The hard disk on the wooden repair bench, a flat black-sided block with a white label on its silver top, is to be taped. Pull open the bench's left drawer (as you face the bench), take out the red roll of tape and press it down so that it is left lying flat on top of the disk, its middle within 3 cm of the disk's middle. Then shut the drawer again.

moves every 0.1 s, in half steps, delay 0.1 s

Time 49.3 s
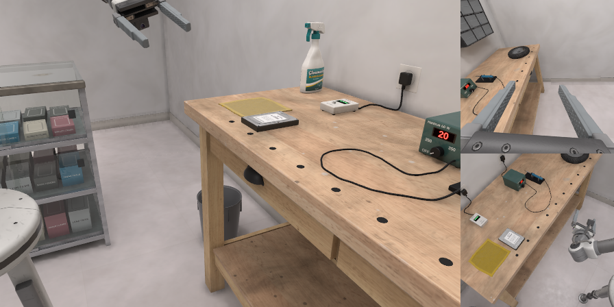C524 R469519425560535429420526446080e387457409

hold
R500504500
R500516500e500516500
R500532500e500532500
R500546500e500546500
R500554500e504548502
R500556500e504548502
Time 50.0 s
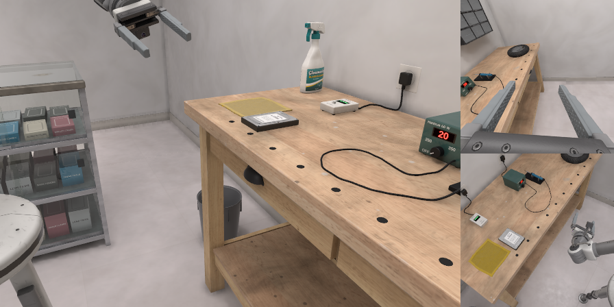C524 R469526425560535429420526446080e387464409

R500550500e503546501
R500544500e500544500
R500542500e500544500
R500542500e500544500
R500542500e500544500
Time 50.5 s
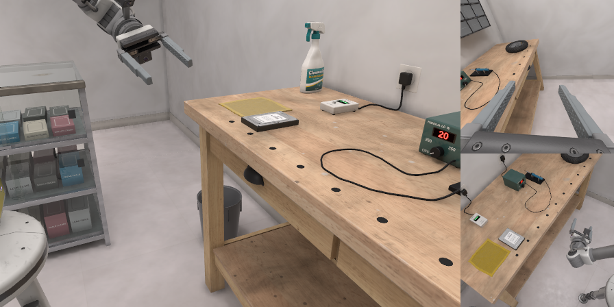C524 R469538425560535429420526446080e388476410

R500544500e500544500
R500542500e498544501
R500536500e494544499
R500522500e493532497
hold
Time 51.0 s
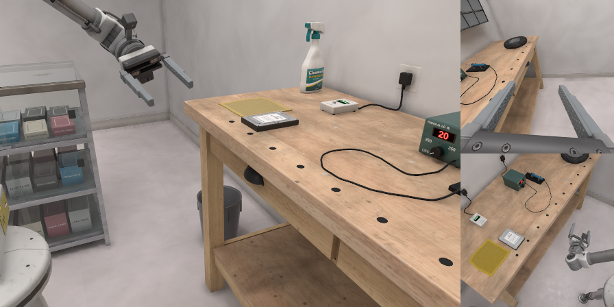C524 R469548425560535429420526446080e387486409

hold
hold
hold
hold
R510512515494492499500
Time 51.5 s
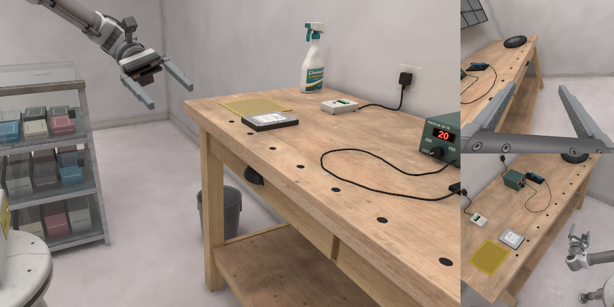C524 R469548425560535429420526446080e387486409

R521524532489482498494
R533538550484474498500
R538542559483468497496
R541548566481466496500
R541550566480464494495
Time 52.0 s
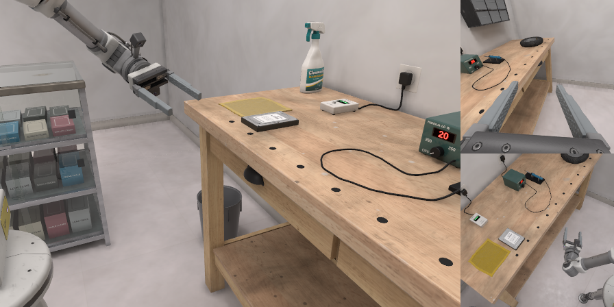C524 R477557437575525439435520427070e396490415

R541554566480464494500
R538556561482464490494
R537560560482464488500
R533564557482464488493
R531568554483466485500e557554539
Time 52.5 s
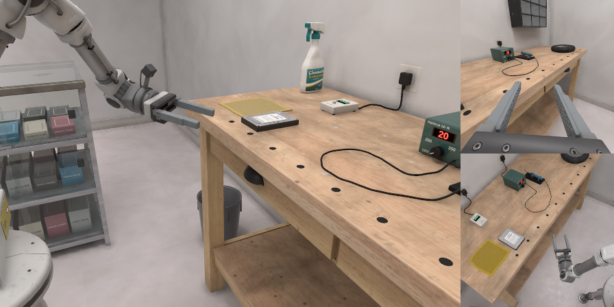C524 R486571452592510462461511409052e408499425

R526572550486466483491e562564543
R522578545489468479500
R517578541489468476490
R513586535491468475500
R509586528494470473490e535600572
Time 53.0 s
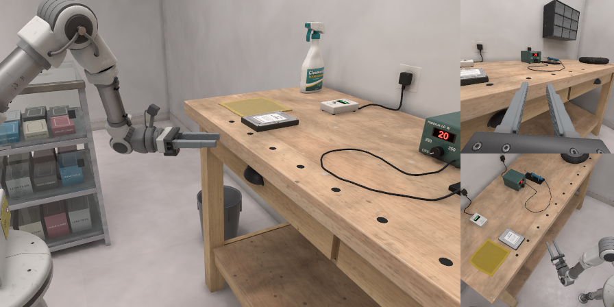C524 R491590463599490488489505401033e423518438

R504586524498472471500e512608592
R500586522499472469490e494622604
R498588516499472469500e485636601
R499588513499474469494e479650588
R502586513501476468500e477660570
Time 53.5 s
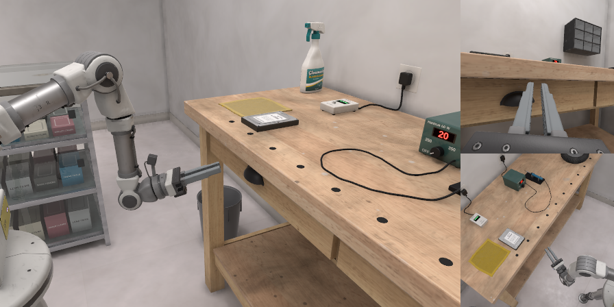C524 R492612468593464512514503401004e422550461

R507580514503476467495e477660549
R516572518505476468500
R528564520505476468500e478656510
R542556520508478468500e475656495
R544548526509478470500e479648475
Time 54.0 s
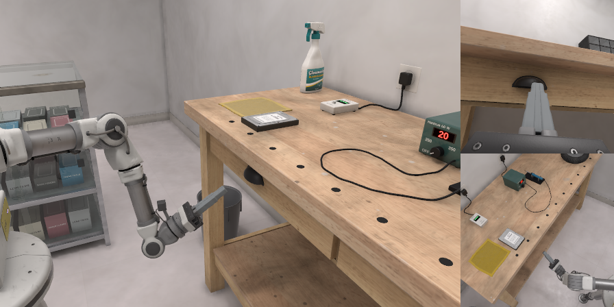C524 R497629473575439527535500406000e417589467

R541540519509484477500e503616457
R529524512507488486500e509574458
R518514505503494493500e509538473
hold
hold
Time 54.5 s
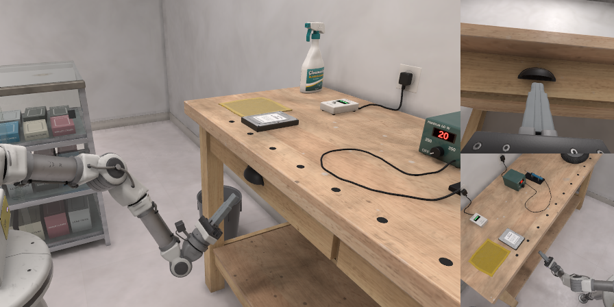C524 R503635476563429531544500410000e417608459

hold
R517488508
R535474518
R549464523
R549464523
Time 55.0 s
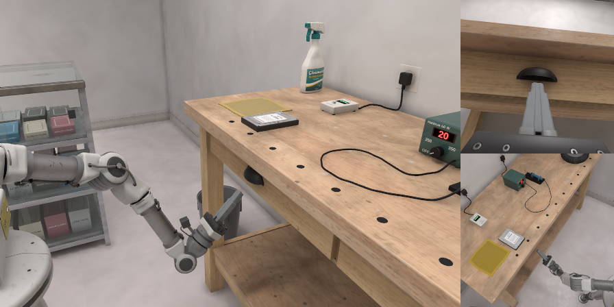C524 R508631479564429531543500410000e419606458

R541464519
R525466512
R508472505
R491478497
R469488485
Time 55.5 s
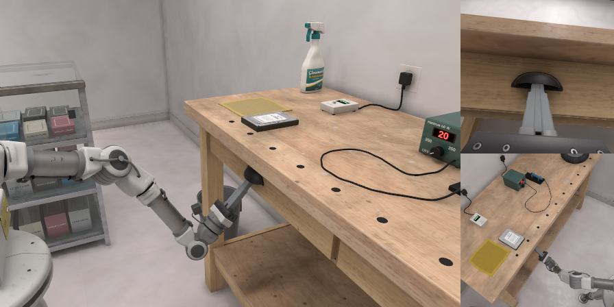C524 R514624482565430531543500410000e420601460

R442488473
R413488459e447486547
R400486453e422502556
R393486450e409518555
R391486450e402526547
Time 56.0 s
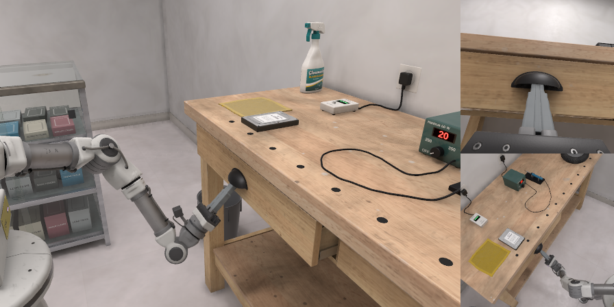C524 R498624474566432532543500410000e407599470

R392486448e395536537
R391486450e399538528
R391486450e403534520
R392486448e414526515
R392486448e410530509
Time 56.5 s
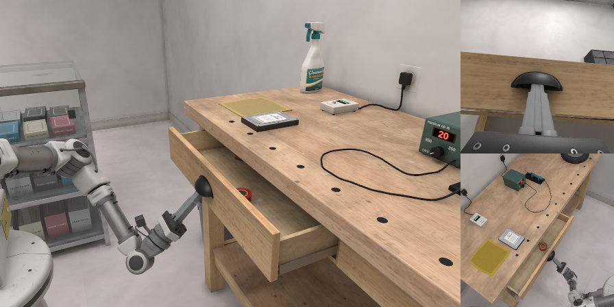C524 R474624463566432531543501410000e384606477

R396486451e422524505
R411486458e440514503
R429486468e452512500
R455486479e468510499
Re483508499
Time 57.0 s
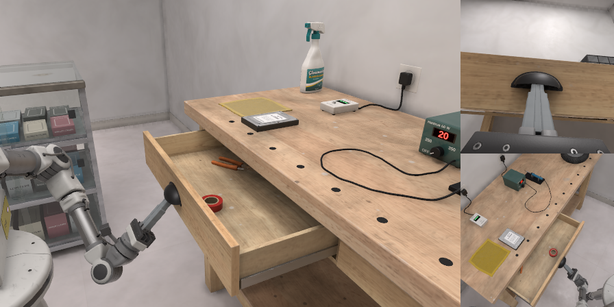C524 R458624454566432531543501410000e369610478

hold
hold
hold
R490510495501506494500
R488530496501514497500
R487538494501524504500
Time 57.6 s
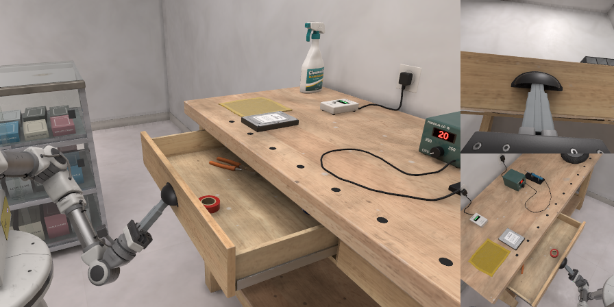C524 R456626454567431528540500408000e369611478

R488528496498530511500
R486510493497536517500
R485500491496536519500
R485496491499538520500
R485494491500538522500
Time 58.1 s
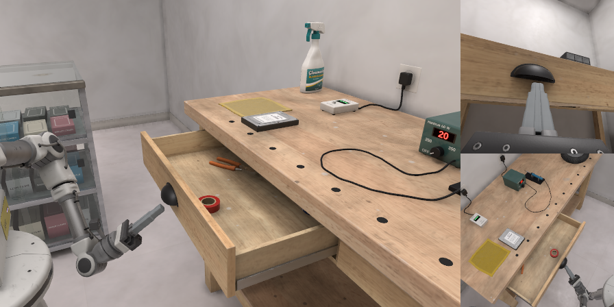C524 R453630452581442508511501401000e367597483

R486490493501536523500
R488486493503534522500
R491484494505534523500
R496480493506534524500
R498474497509534525500
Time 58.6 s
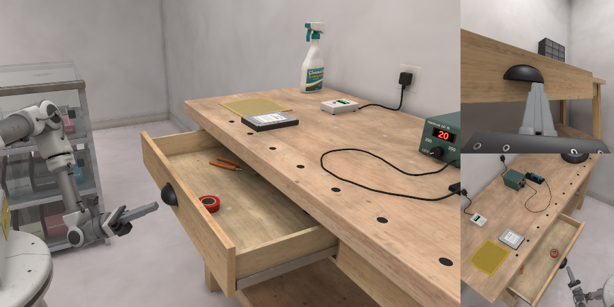C524 R450626451589459481481503402000e369574486

R501472497509532525500
R501472497512532526500
R501472497512532526500
R499472498512532526500
R499470498512530526500
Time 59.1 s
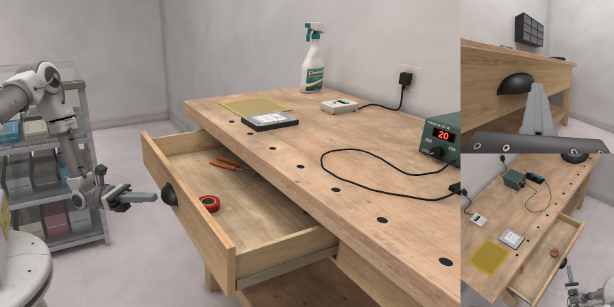C524 R450619450587482454454505411000e376548482

R499468498513530527500
R501466497513530527510
R504462499516528528507
R506458498519524528506
R512450500523518528500
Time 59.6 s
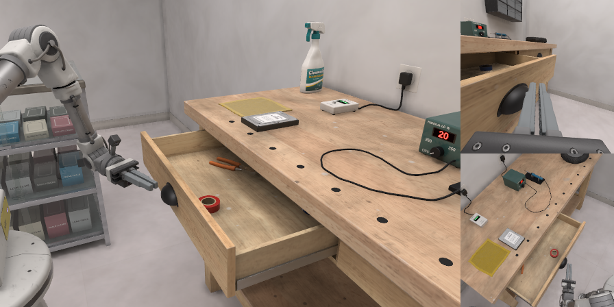C524 R450611450574509434433501425006e383525470

R514444500526514529510
R518442502529514529500
R524444504530512528506
R538458511529512526500
R557474518529512526505
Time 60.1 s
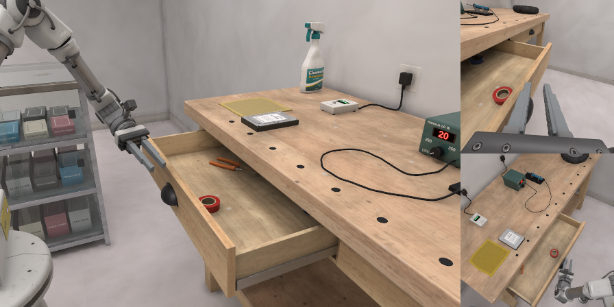C524 R456597450560542432425501434022e387504449

R581500529527510523500
R598520534526508521504
R605534537525508520500
R602534536524508518500
R583526532519506514500
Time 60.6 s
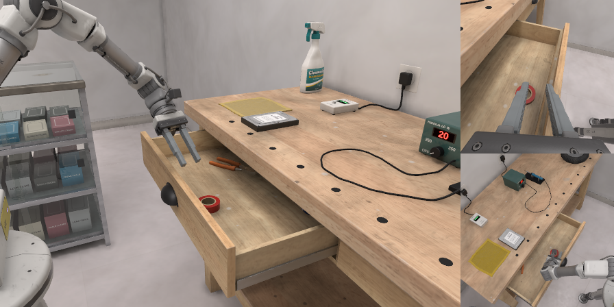C524 R479601459544566440420500441031e403509447

R560520523513502508500
R532510513508500505500
R512504504503500501503
R501500502
hold
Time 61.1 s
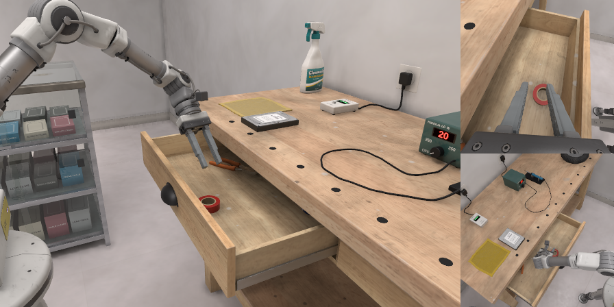C524 R487604462540572443419500442034e409514447

hold
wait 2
R504524495
R507550488
R511578481
R512586478
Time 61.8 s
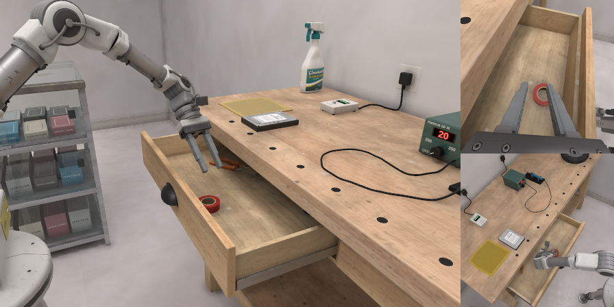C524 R488610460541572443419500442034e411517449

R510582482
R505566492
R502550499
R500538500
R500522500
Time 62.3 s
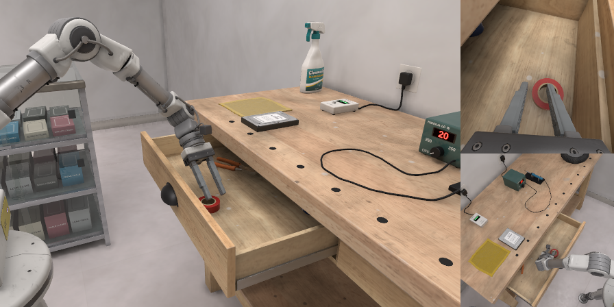C524 R489627458541572443419500442034e415525452

hold
hold
R500500500501500502466
hold
hold
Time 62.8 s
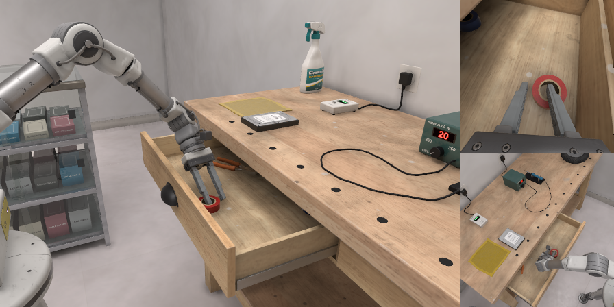C524 R489629458540572443419500442026e416526452

hold
R500494500
R500472500
R500446500
R498416501500498500500
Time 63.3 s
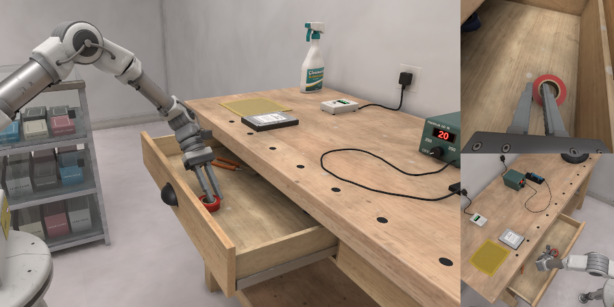C524 R489626458540572444419500442016e415523451

R499396503500496500500
R500384507499488498500
R499386510500480500500
R497386514500474500500
R500386514500474500500
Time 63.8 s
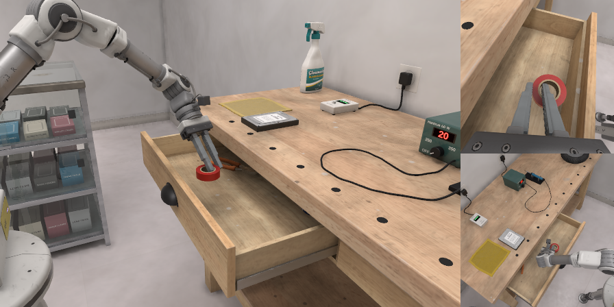C524 R489600459546572448425500434016e406507441

R503388519499470498500
R509394528500466500500
R520412537500464500500
R532432549500462500500
R543456558499460498500
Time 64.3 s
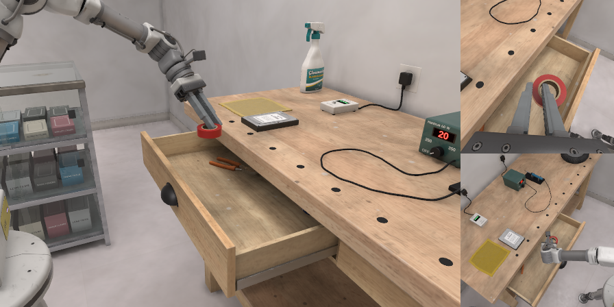C524 R491575466558572463446500416016e399498432

R549470564499460498500
R553488570500460500500
R557496573500458500500
R557502573500458500500
R557502573502458499500
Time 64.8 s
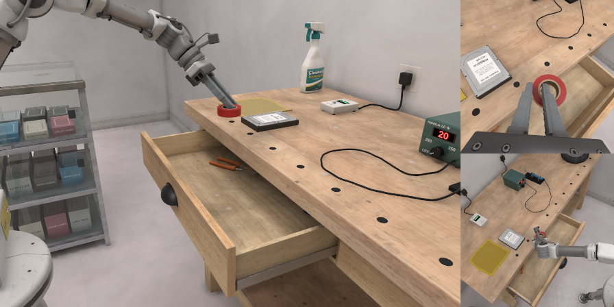C524 R504570483568572484478499402016e405502433

R555502574502460499500
R558502574502460499500
R555502574500460500500
R552502569500462500500
R541502555502468499500
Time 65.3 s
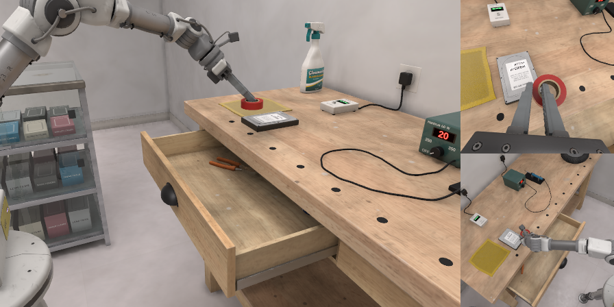C524 R518570501569572508512499401016e417511435

R531502540502478499500
R516500521502488499500
R505500508
hold
hold
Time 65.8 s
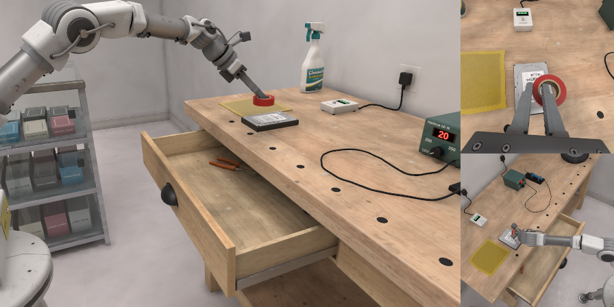C524 R523570508567572518525500403016e421515436

hold
R507514514
R517528530
R527546542
R530550542
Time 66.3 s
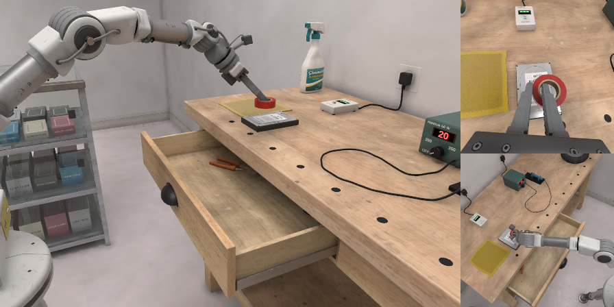C524 R526575512567572517525500403016e424522440

R522550533
R511542521
R504528507
R501524502
R500514500
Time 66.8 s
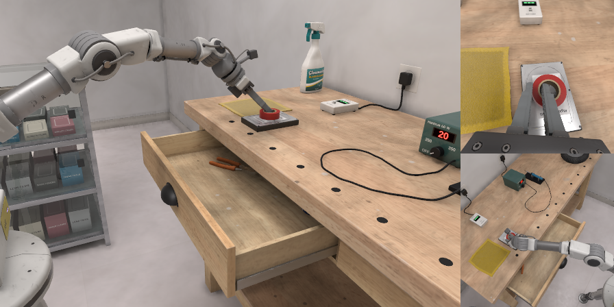C524 R529584517567572518525500403016e427531445

hold
hold
R499506498
R500502500498500501517
R500500500
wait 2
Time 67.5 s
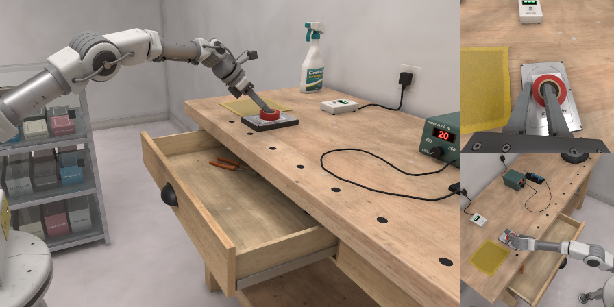C524 R529585517567572517525500403033e427532445

R499494498
R499472498
R495446496500500500497
R474440481502506499500
R447456463501512497496
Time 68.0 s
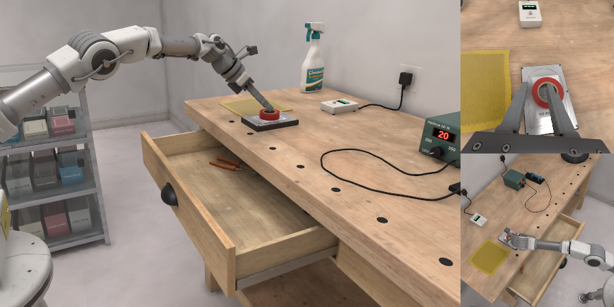C524 R528578517567572517525500403030e425527444

R423482445499518496500
R411508434498522494495
R405522428498524494500
R404524429499524496496
R404524429499524496500
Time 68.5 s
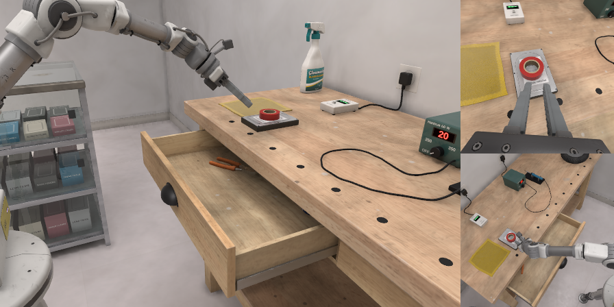C524 R508576502573568506509499400017e405505438

R404522429499524496495
R405522431498522494500
R405522431497522495497
R405522431497524495500
R405522431499524496500
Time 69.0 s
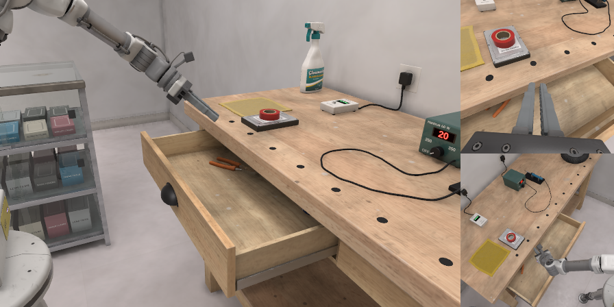C524 R485581485576565492490499400008e389495433

R402524430499524496500
R402524430499522496492
R409532430497522495500
R415540429497518495500
R424554428497514495500
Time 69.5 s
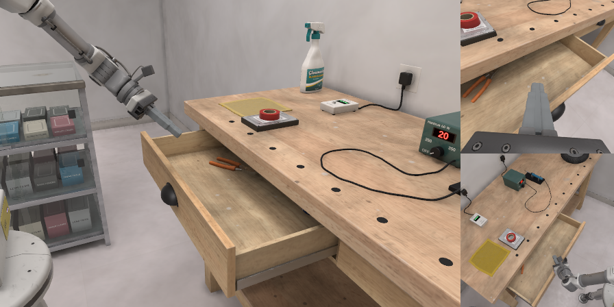C524 R462588467576561478472500404000e379490429

R433564427498508497500
R449578433498504497500
R460592442498502497500
R480604463
R495606482
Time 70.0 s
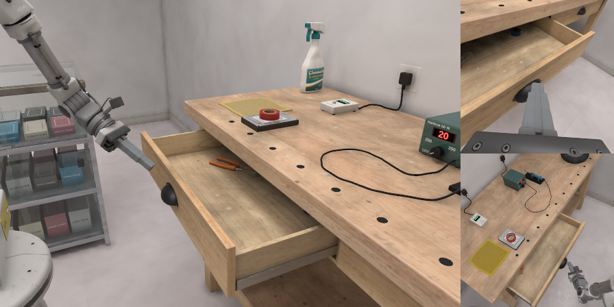C524 R448606451577557473467500406000e380494438

R503592493
R503566498
R502534499
hold
R500502500
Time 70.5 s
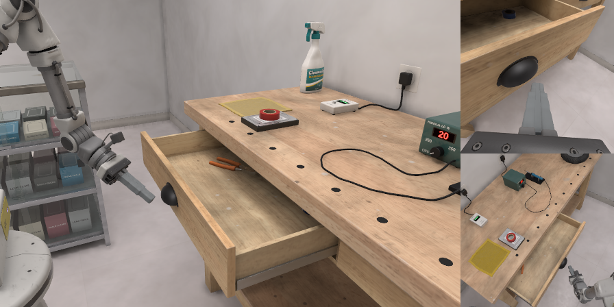C524 R448623449577557473467500406000e385504450

hold
hold
R517498508
R534498516
R551500524501496497500
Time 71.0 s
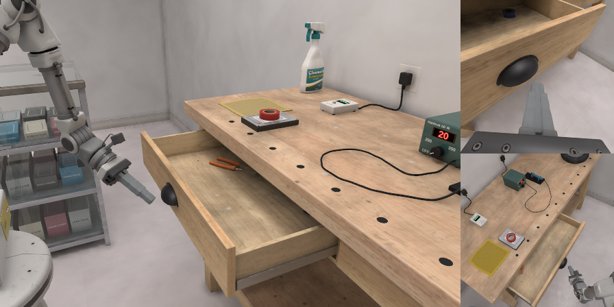C524 R450623450577557473467500406000e387504450

R559500528501490497500
R589500542501482494500
R609500550500476493500
R616500553499474491500
R616500553499474491500
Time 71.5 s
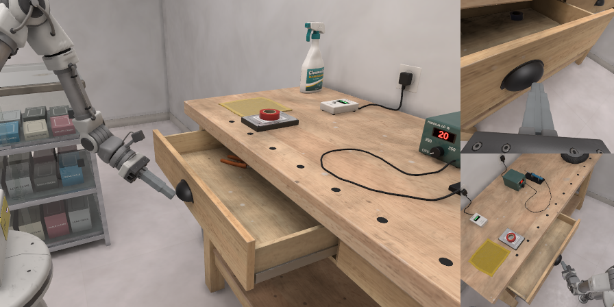C524 R466623457581555481477500403000e393508451

R613500553499474491500
R613500553500474493500
R613500553500474493500
R612500551499474491500
R604500549499476491500
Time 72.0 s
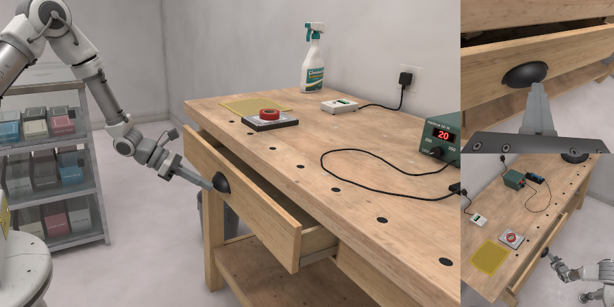C524 R491623469586551498497500400000e404515452

R593500544500480493500
R576500536501486494500
R560500530
R546500523
R539500520
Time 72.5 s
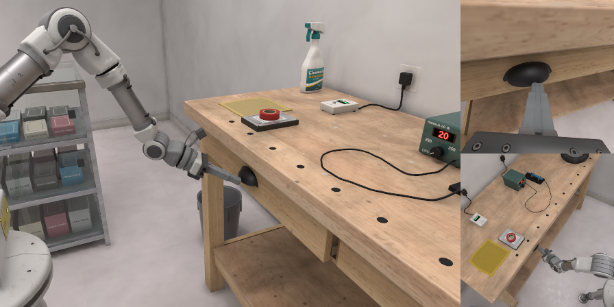C524 R507623476588548508509500400000e412520451

R530500516
hold
hold
R494496499501498497510
R474490486501498497531
